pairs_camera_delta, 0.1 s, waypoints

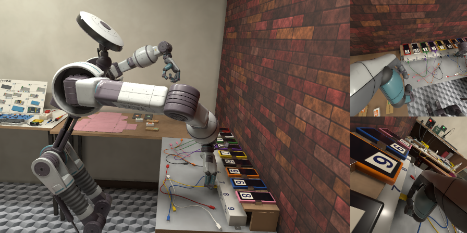R 166 346 1304, -6 97 25, -9 24 -97, 0, tips 24 46 134, 28 65 136, 9 54 90. L -46 -246 1855, -38 89 -25, -88 -43 -21, 9, tips 24 -37 133, 26 -80 135, 9 -54 93. Base. Camera 707, 6 -96 -28

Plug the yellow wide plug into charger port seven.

R: position x=+14 y=+1 z=+2 rotation rx=-0.7 ry=-0.5 rz=+0.2 grip=+1 thumb thumb_x=+1 thumb_y=+4 thumb_z=-2 index index_x=+1 index_y=-4 index_z=-3 middle middle_x=+0 middle_y=+0 middle_z=+0 | L: position x=+1 y=+0 z=+0 grip=-1 thumb thumb_x=+0 thumb_y=+0 thumb_z=+0 index index_x=-1 index_y=-1 index_z=+0 middle middle_x=+0 middle_y=+0 middle_z=+0 | base forward=+0 left=+0 turn_left=+0.0
